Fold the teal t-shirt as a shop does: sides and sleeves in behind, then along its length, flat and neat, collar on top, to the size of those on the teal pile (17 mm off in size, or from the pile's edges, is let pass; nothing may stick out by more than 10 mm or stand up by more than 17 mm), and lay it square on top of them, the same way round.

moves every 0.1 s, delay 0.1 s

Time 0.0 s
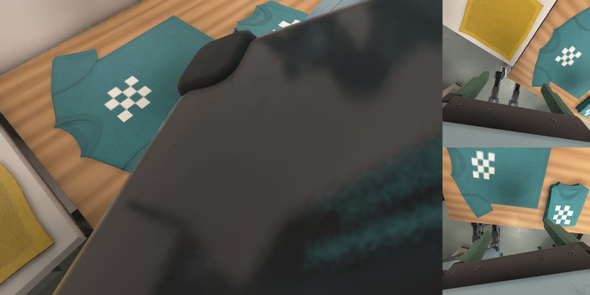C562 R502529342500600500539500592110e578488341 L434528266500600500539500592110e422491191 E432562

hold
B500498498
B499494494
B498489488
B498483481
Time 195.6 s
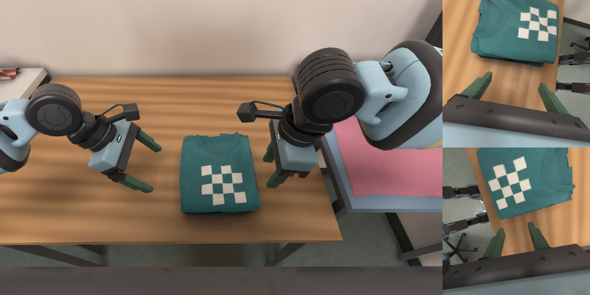C554 R524597305486599500502500600049e607550289 L461608314554584499498500400098e371560269 E500554

L495514505500500488500
L496514505500500488504
L497514505500499488500
L497512504500499490500
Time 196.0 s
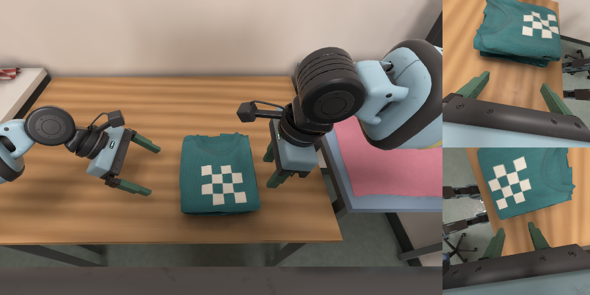C554 R524597305486599500502500600049e607550289 L459613316567575499498500400108e368564263 E500554

L498509503500500493500
L500505502500500495500
L501503501
hold
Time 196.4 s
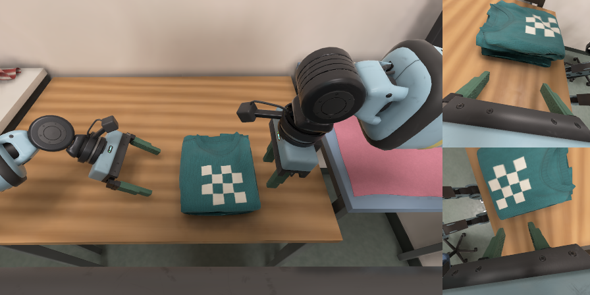C554 R524597305486599500502500600049e607550289 L458617318575566499499500400108e368568260 E500554

L500500500
hold
R500500500500500500503
R502499500 L498498499500500501500
R505497500500500500506 L497495498500500503500
R509495499 L495490497500500506500
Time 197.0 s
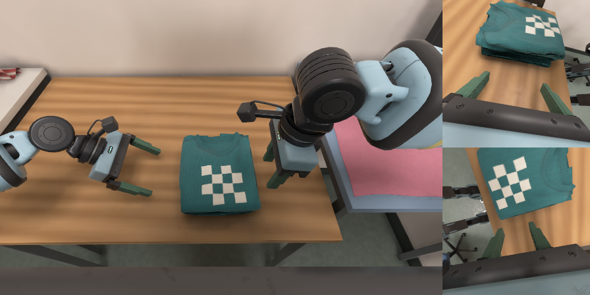C554 R524597305486599500502500600052e608550289 L458617318575566499499500400108e368568260 E500554

R512494499500500500507 L492486496500500509500
R515492499 L490483495500500511500
R516491498500500500508 L490482494500500512500
R516491498 L490481494500500512500
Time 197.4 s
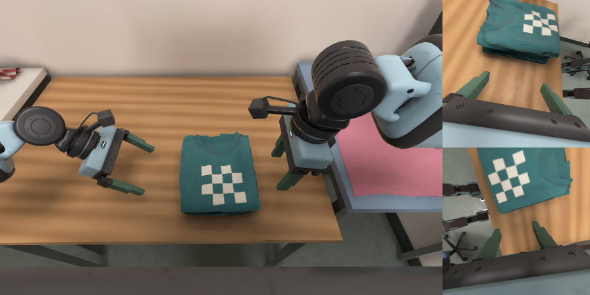C554 R529594305486599500502500600065e612548286 L455611316566575499499500400108e366563260 E500554

R516491498500500500507 L489480494500500512500
R517491498e513492489 L490480493500500512500e499483505
R517491499500500500507e512491489 L491480493500501512500
R517491499 L491479493500501512500
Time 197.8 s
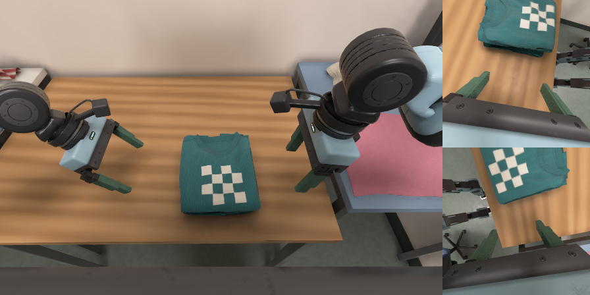C554 R536590304486599500502500600080e618546281 L450603313552585500499501400108e365556261 E500554

R516491498500500500508 L491479492499500511500
R516491498 L491479492500500511500
R516491498500500499507 L491479492500500511500
R516491499 L491479491500500511500
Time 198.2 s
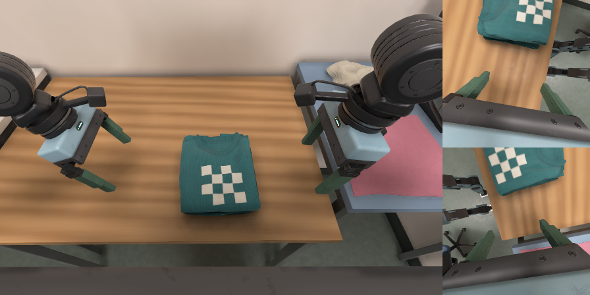C554 R543586304486599501502500600095e623544276 L446594310536593500499500400108e365551263 E500554

R516491499500500500506 L492479491500500511500
R515492499 L493480492500500510500
R514494498 L494483493499500509500
R510495499 L495487494499500507500
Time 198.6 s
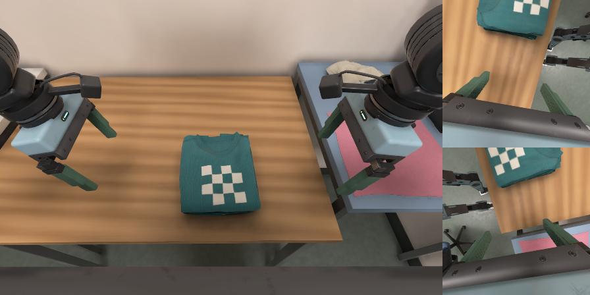C554 R550583303486599501502500600108e628542271 L442585306521598501499501400108e366546266 E500554

R506497500 L497492496500501504500
R502498500 L499496498
hold
R500500500 L500500500
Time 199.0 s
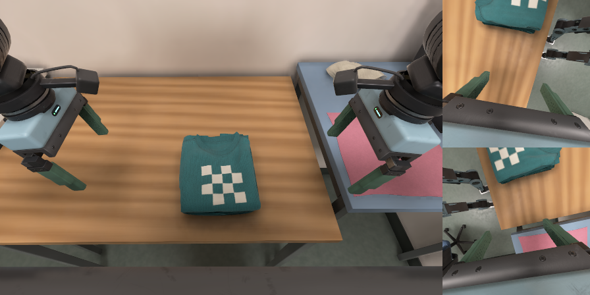C554 R553581303486599501502500600108e629541268 L441581304514599500498501400108e367544268 E500554

hold
hold
hold
hold
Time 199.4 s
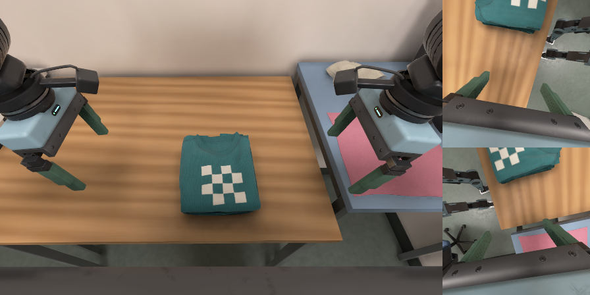C554 R553581303486599501502500600108e629541269 L441581304514599500498500400108e367544268 E500554

hold
hold
hold
hold
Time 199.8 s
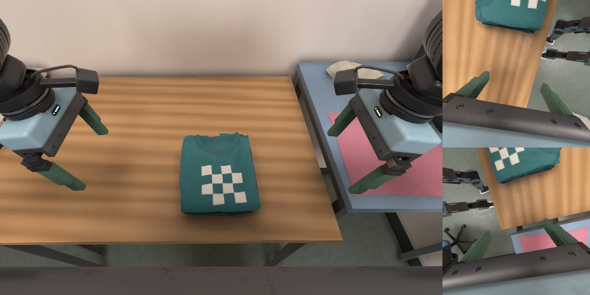C554 R553581303486599501502500600108e629541268 L441581304514599500498500400108e367544268 E500554

done
